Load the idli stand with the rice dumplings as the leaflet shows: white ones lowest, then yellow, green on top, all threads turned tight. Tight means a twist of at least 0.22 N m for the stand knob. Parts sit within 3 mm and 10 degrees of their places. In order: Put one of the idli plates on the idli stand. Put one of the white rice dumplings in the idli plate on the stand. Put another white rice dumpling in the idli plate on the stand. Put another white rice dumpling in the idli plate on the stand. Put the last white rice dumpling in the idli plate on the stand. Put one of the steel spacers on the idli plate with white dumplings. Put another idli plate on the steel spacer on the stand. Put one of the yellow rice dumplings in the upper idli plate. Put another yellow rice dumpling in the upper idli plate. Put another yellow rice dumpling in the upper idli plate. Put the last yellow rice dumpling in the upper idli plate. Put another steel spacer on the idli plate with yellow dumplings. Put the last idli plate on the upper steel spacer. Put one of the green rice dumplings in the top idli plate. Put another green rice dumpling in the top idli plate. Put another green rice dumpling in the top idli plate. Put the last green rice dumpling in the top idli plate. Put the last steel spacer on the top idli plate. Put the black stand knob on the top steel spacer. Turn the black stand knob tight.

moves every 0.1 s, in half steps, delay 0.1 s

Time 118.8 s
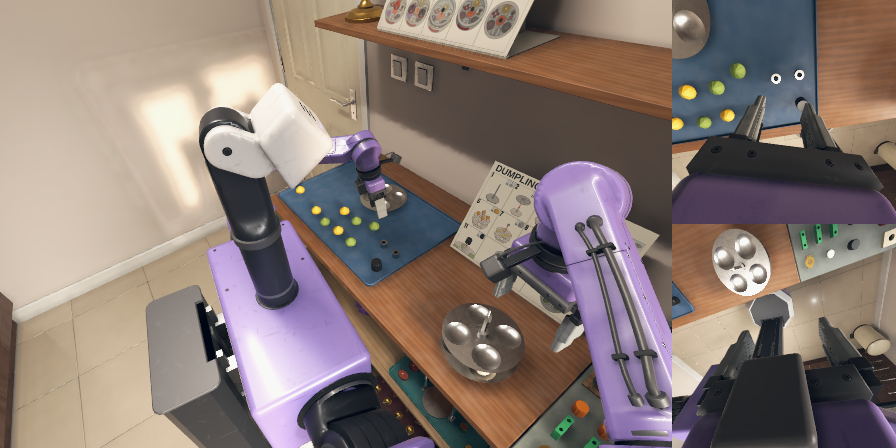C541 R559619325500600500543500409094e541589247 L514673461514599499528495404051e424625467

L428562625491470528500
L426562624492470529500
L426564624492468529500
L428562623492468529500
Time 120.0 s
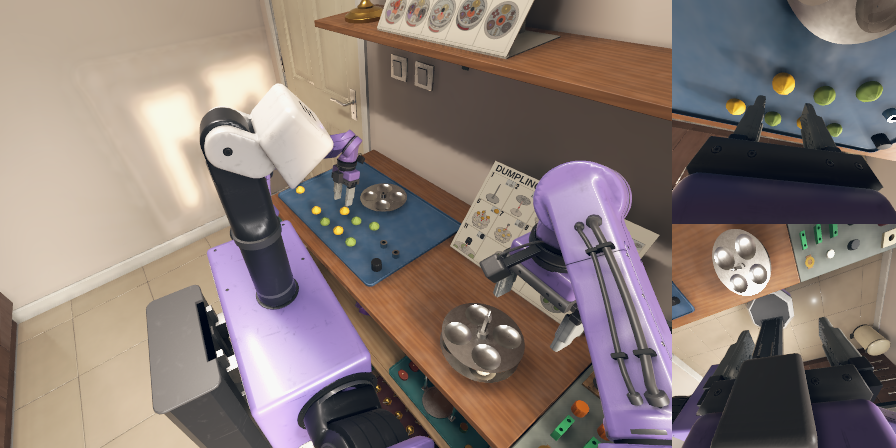C541 R559619326500600500543500409094e541589247 L487700509482597484565499424051e431627469

hold
hold
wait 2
L500516500
L500532500
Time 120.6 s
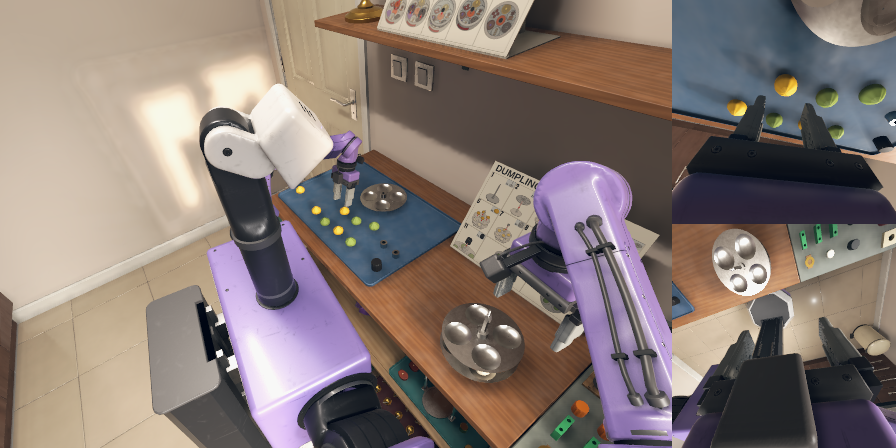C541 R559619325500600500542500409094e541589247 L486700509481597484566500425051e432627469

L500544500
L499548502
L499546502
L500542500
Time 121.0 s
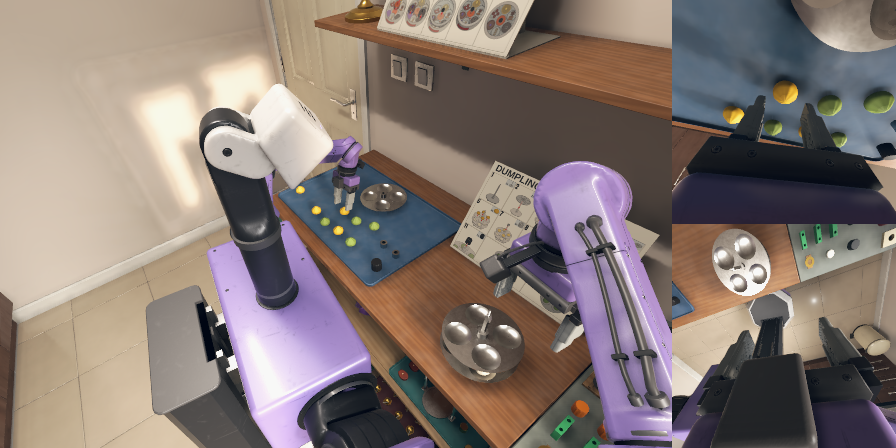C541 R559619325500600500543500409094e541589247 L486706510481597484566501424051e433628469

L500528500
hold
hold
L500500500500500500497
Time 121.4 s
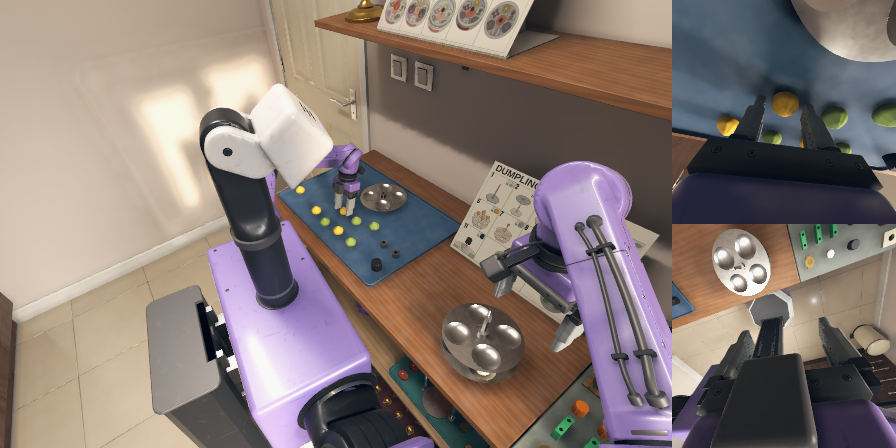C541 R559619325500600500543500409094e541589247 L486712510481597484566501425051e435629469

L500500500500500500496
L500500500500500500497
hold
L501500498500500500497
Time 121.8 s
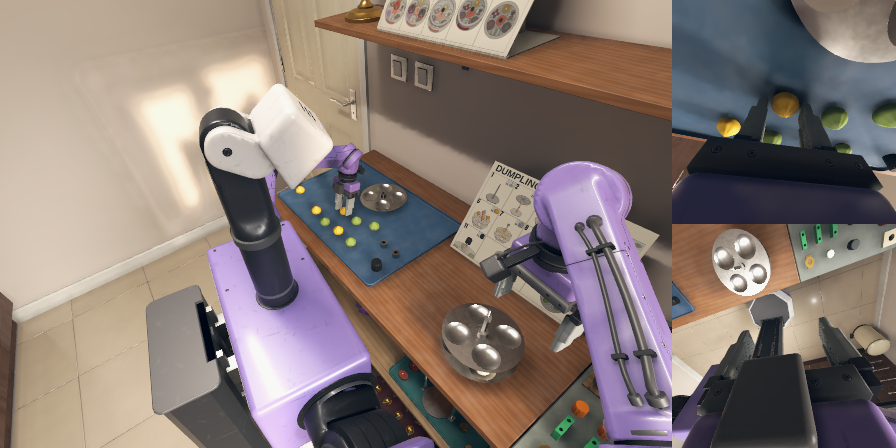C541 R559619325500600500542500409094e541589247 L486712510481597484566500425044e435629469

hold
L500500500500500500497
L500500500
L500500500500500500497
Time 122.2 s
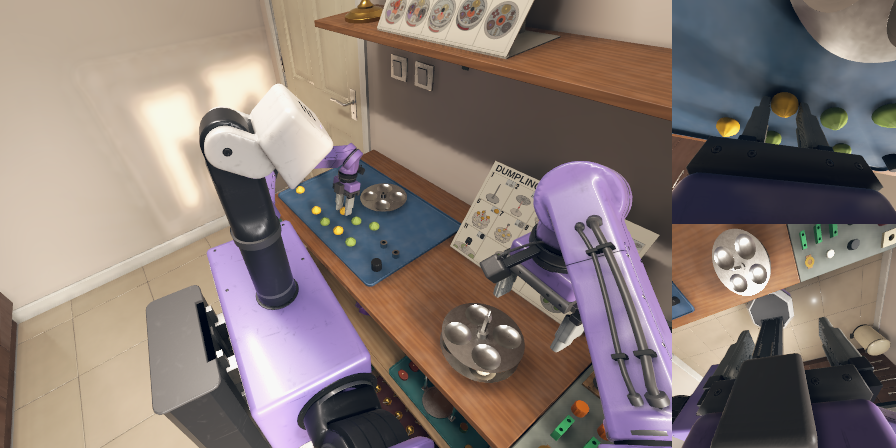C541 R559619325500600500542500409094e541589247 L487712510481597484566500425038e435629469

hold
L500498500500500500497
hold
hold
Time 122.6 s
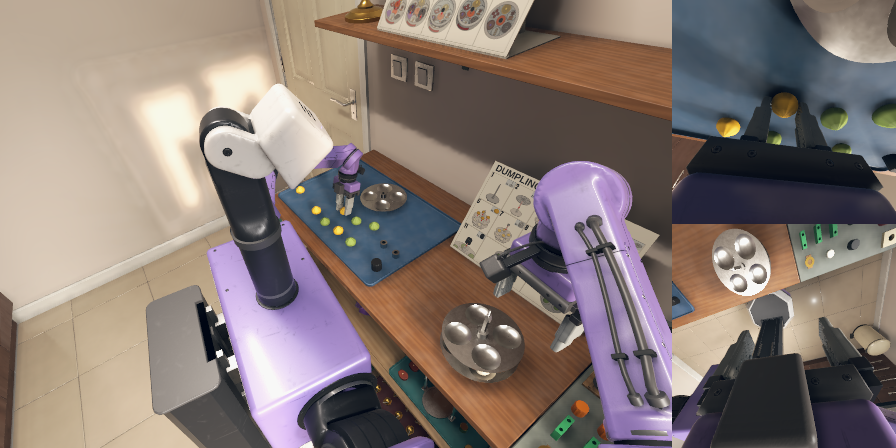C541 R559619325500600500543500409094e541589247 L486712510481597484566500425035e435629469

L500500500500500500497
hold
hold
L500480500
L499456497500500500497
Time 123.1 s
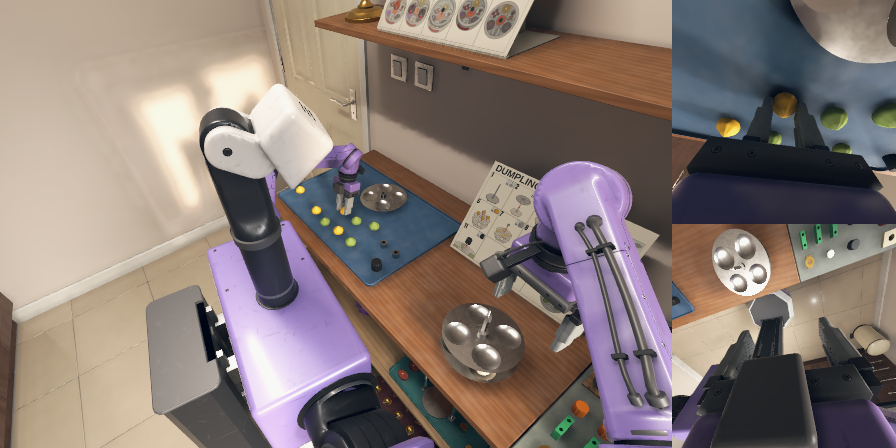C541 R559619325500600500543500409094e541589247 L487712510481597484566500425032e435629469

L506422487
L514402473500498500500
L534406443500496500500
L550422413500494500500
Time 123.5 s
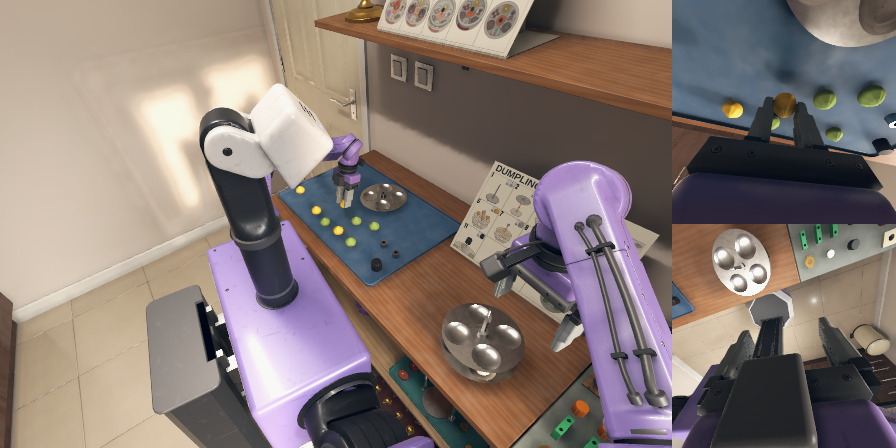C541 R559619326500600500543500409094e541589247 L488700507482597484566500425031e432628469

L565444392499492502497
L570458381499490502500
L574464376499490502500
L573466373498490499500
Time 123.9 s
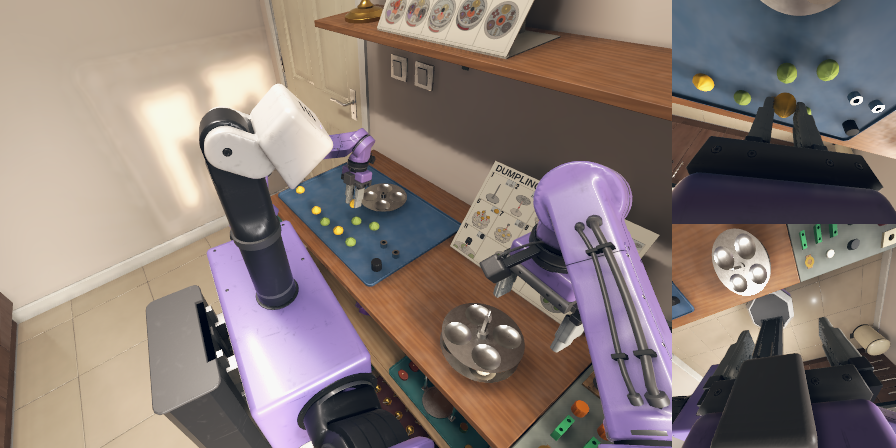C541 R559619325500600500542500409094e541589247 L498691491482597484569501428029e430626468

L573466373498492499500
L573468373498492499500
L574470371497492501500
L574472371497490501500
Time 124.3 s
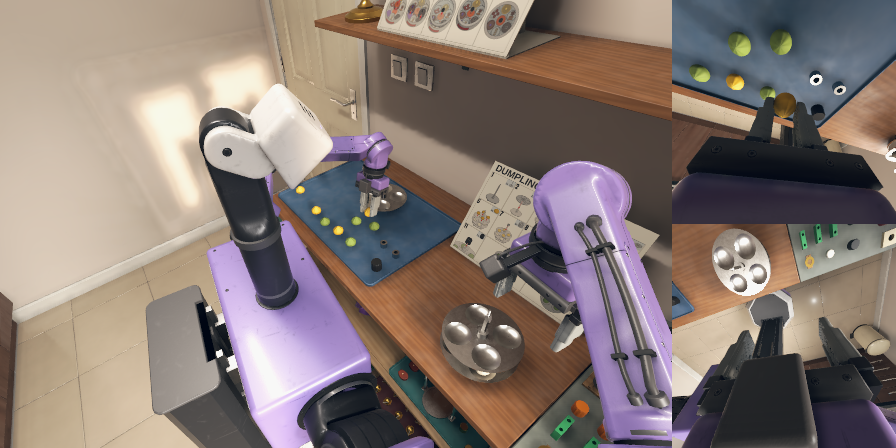C541 R559619325500600500543500409094e541589247 L510685471483597483572500431029e435623469

L574474371497490501500e569484499
L574476371500490500500e576488496
L574480371500490500500
L574482369498490499500
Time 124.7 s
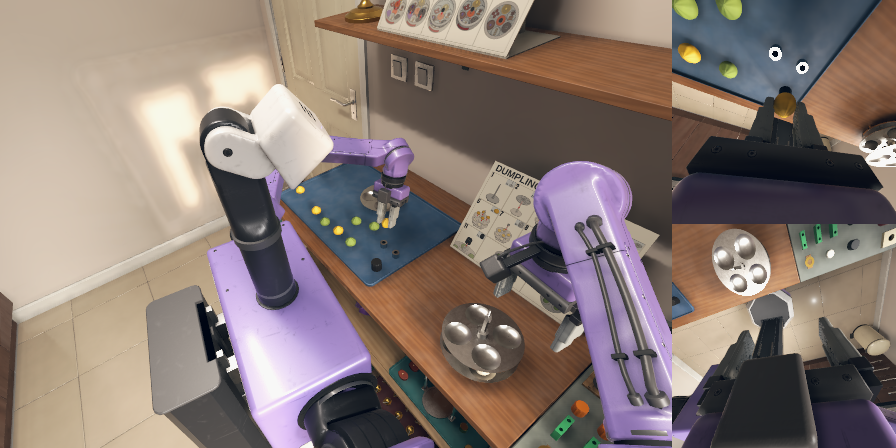C541 R559619325500600500543500409094e541589247 L522681451484597482576501435029e446620469

L575486370498490499500
L575488370498492499500
L575490370498492499500
L575492370498490499500
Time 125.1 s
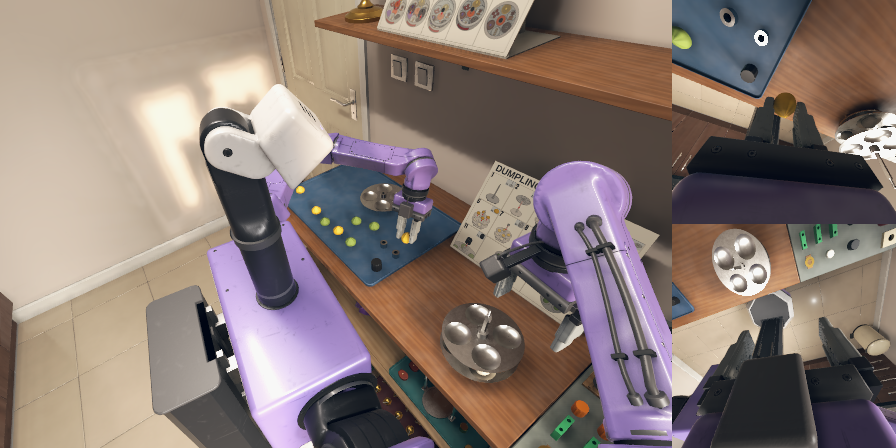C541 R559619325500600500543500409094e541589247 L534679430485597482579501439029e461617466

L576494368498490499500
L576496368498490499500
L576500368498490499500
L576500368498490499500
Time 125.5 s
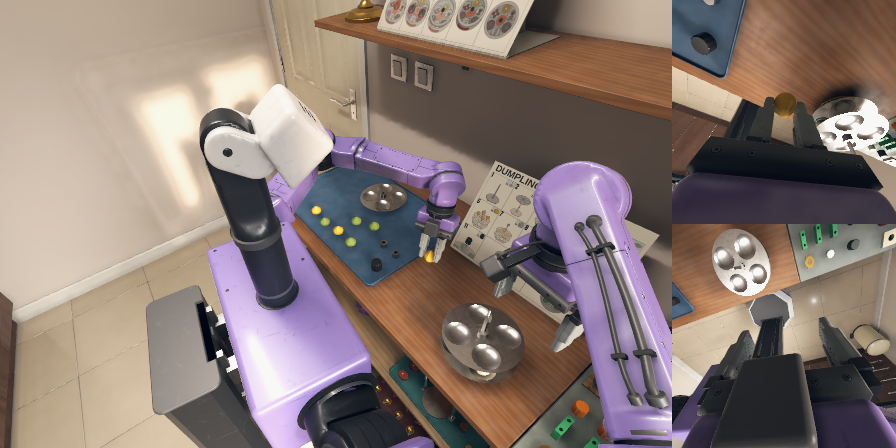C541 R559619325500600500543500409094e541589247 L546677410486597481582501443029e477616459

L574502369498490499500
L575502370498492499500
L573506373498492499500
L567510381498492499500
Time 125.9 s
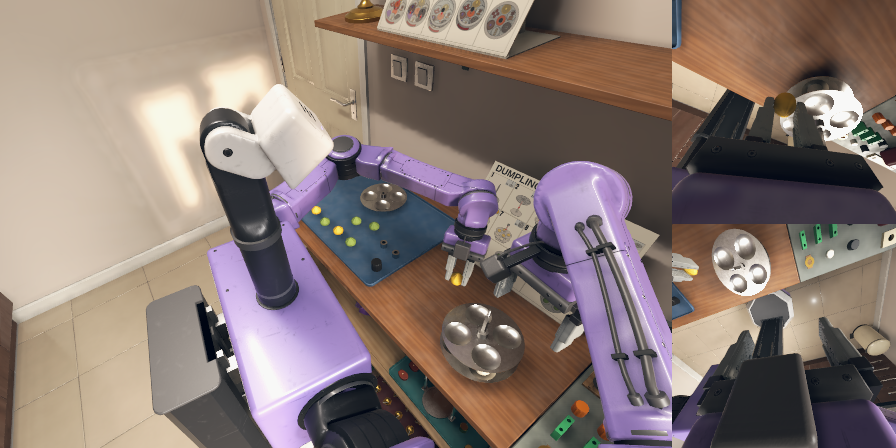C541 R559619325500600500543500409094e541589247 L558678389486597480585501447029e494617447

L551522409
L535532439
L517530468
L507518486498498499500
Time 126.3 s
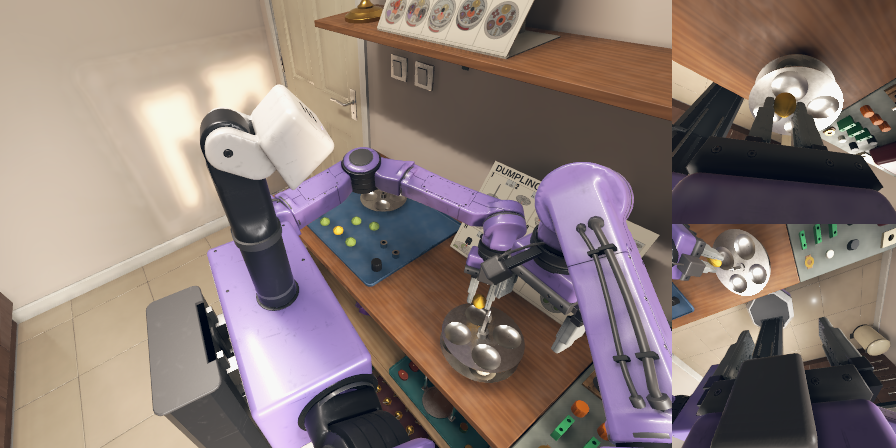C541 R559619325500600500542500409094e541589247 L566681375487597480586501449029e504619435

hold
hold
hold
L501514498499500497500
